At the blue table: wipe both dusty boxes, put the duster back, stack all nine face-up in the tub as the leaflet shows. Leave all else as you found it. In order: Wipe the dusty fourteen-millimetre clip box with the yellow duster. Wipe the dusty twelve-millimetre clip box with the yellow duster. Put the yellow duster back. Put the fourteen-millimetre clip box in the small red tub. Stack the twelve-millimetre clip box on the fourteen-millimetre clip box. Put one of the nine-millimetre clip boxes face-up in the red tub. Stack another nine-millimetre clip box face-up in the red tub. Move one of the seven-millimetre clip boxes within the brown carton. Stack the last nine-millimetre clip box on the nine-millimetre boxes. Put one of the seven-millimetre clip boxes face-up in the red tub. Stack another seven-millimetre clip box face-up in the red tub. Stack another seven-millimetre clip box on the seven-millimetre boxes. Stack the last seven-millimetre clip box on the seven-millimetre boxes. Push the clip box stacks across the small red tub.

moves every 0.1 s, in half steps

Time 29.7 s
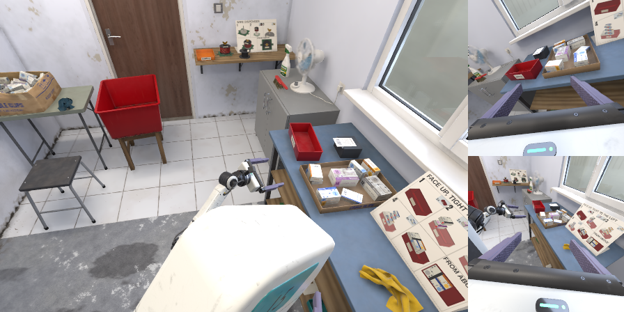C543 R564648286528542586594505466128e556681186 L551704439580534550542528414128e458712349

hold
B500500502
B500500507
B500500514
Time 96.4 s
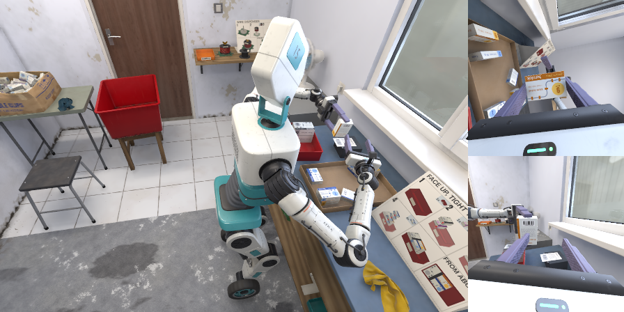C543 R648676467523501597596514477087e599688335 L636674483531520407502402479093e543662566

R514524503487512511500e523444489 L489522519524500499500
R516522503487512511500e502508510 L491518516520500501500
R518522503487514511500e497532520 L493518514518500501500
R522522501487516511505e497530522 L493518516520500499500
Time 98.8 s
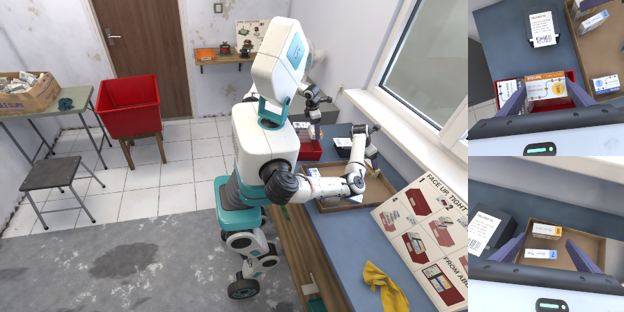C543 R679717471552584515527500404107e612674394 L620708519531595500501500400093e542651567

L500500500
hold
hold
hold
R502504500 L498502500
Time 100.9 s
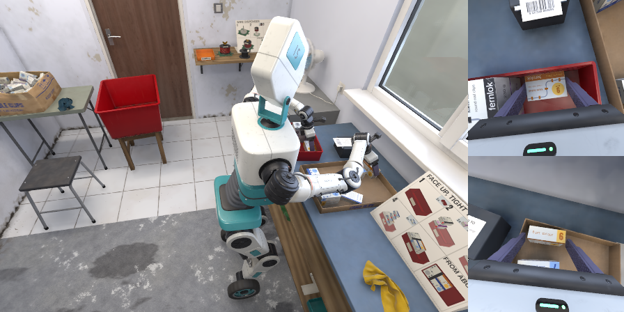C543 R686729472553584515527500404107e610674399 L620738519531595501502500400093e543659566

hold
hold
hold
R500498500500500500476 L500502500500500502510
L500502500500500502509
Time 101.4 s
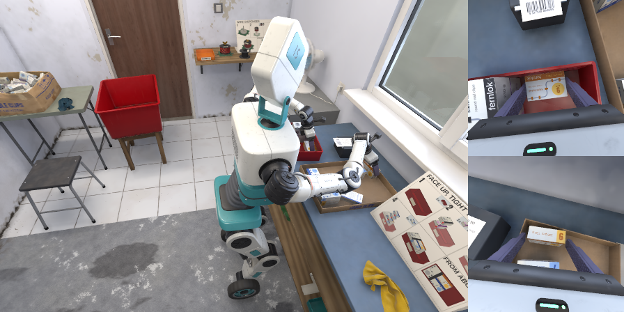C543 R686729472553584515527500404107e610674399 L620738519531595501502500400093e543659566

R500500500
hold
hold
hold
R500494500 L500494500
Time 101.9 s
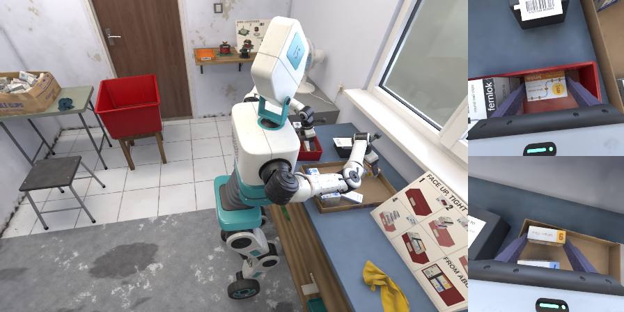C543 R687729472553584515527500404093e610674399 L620738519531595501502500400102e543659566

R500484500 L500480500
R500462500 L500460500
R500438500 L500436500
R500424500 L500420500
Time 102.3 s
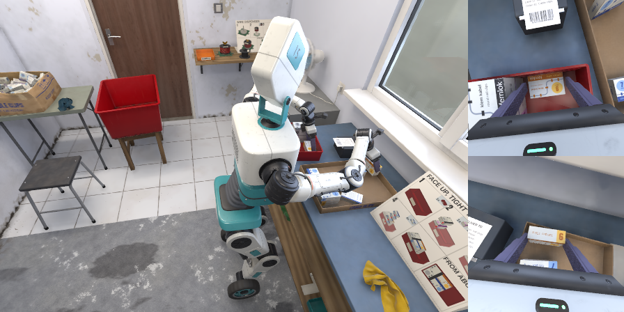C543 R686721472553584515527500404093e611670399 L620729519531595501502500400102e542657567

R498422500502502502500 L500414500
R492434498504508506500 L502418496500502498500
R482450499508514510500 L506426492500506496500e500476502
R474464501513520511500 L511442485500514490503
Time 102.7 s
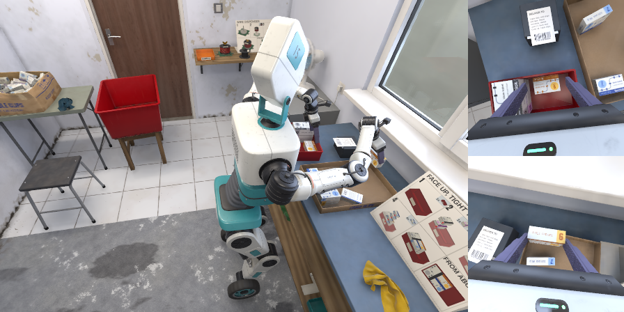C543 R684707472550586515521505402093e613663399 L621711518533595500500500400102e541652567

R470474499515524515500 L517460477499522484500
R468478500515524517500 L521472471499526480500
R466478502517526515500 L525474469499528476500
R466478502517526517500 L524476467499530476500
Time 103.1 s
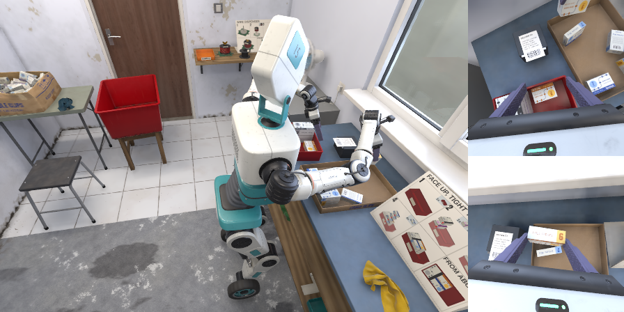C543 R677701472542589517501518402093e613662398 L625703512546589492481501402105e538651568

R466478500515524517500 L522476467499530476500
R466478502515524517500 L522476467499528476503
R466478502517526517500 L522476467499528476500
R466478502517526517500 L522476465497530476500
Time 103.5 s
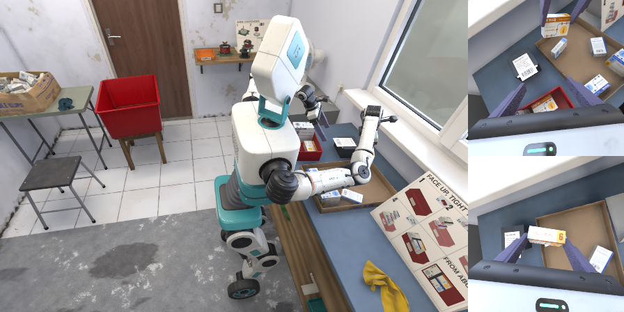C543 R670696473534592521479529407093e614662397 L630698505558579480460506409108e535651568

R466478500515526517500e498512498 L520476465497530476500
R466478502515526517500 L520476467499528476503
R466476504517526517500 L520474465499528476500
R466476502517524517500 L520474465499530476500
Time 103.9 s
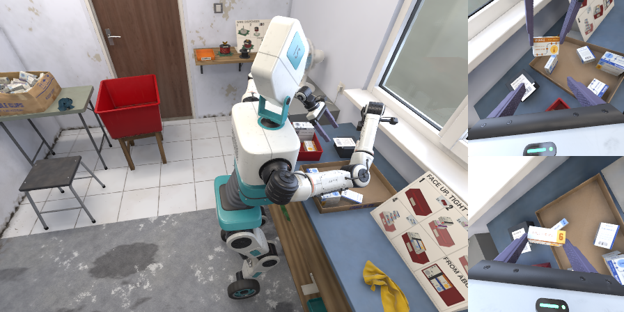C543 R662691473526593526456536418093e614664396 L635693497565568465442515420111e533652568

R468478500515524517500 L518476465499530476500
R468478502515526517500e502506490 L518476465497530478500
R468476504517526517500e505500486 L518474465497530478500e508498498
R468476502515524515500e505498482 L516474467499528476503
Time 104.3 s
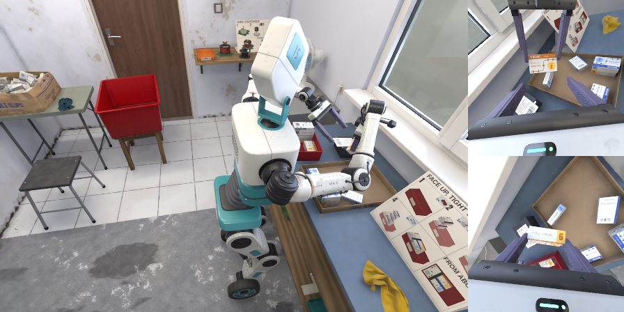C543 R655686473520592534436538433093e614666394 L639687489566556449428525435111e534653568

R468476502515524515500e505498480 L514476467499528476500
R474480501513520513500e505496486 L513482473499522482500
R484486503508512510500e502500492 L511486481499514486500
R490492500506506506500e502500496 L504492490500508492500
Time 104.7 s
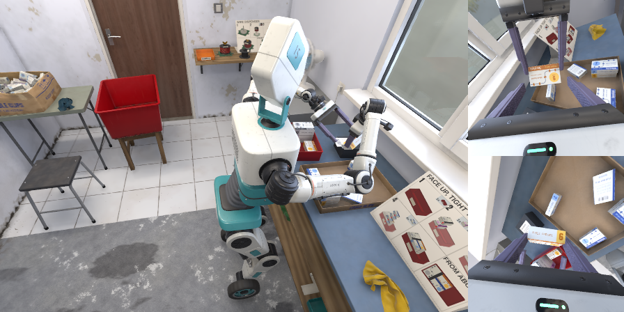C543 R649682474517590539424537447093e615665391 L642683483564546438423536447111e537654568

hold
hold
R500500500500500500500
hold
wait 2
